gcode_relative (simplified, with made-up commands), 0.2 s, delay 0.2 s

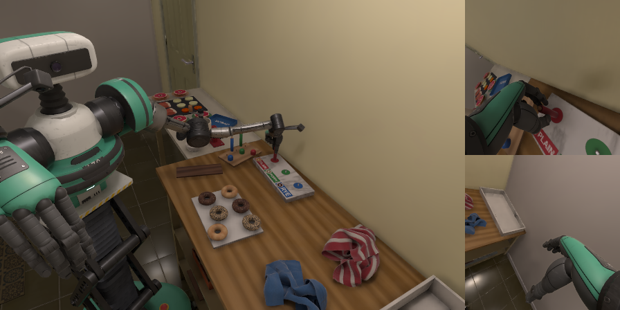R 448 -262 537, 0 0 -100, 100 0 0, 96, tips 15 -12 123, 21 106 124, 4 106 125, -13 107 122, -28 104 102. L 338 754 92, -1 2 -100, 46 -89 -2, 19, tips 15 -30 124, 23 -64 126, 6 -64 126, -10 -40 65, -22 -39 59. Base. Camera 785 -367 841, -44 71 -55, 85 53 0

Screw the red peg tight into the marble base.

T2 G91 G1 X0.0 Y-0.3 Z-0.1 A0.0 B0.0 C-0.1 S9.6
T2 M100 (thumb) -0.4 -4.2 1.1
T2 M100 (index) 0.0 5.2 0.0
T2 M100 (middle) 0.0 5.0 0.0
